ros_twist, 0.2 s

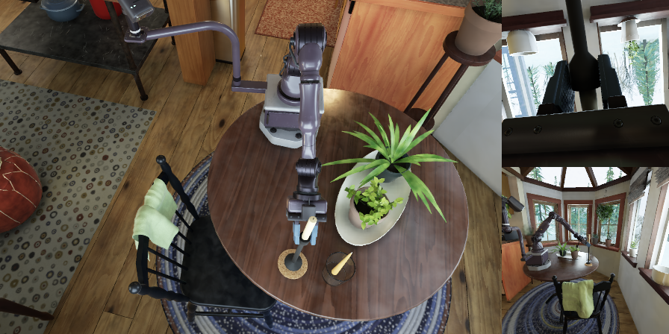R 562 22 984, 80 3 -60, -4 100 0, 29. Camera 859 -102 1804, -52 -3 -86, -8 100 1

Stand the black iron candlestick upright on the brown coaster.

twist: {linear: {x: -0.001, y: 0.002, z: -0.049}, angular: {x: 0.00, y: 0.00, z: 0.00}}
gripper: {position: 0.000}
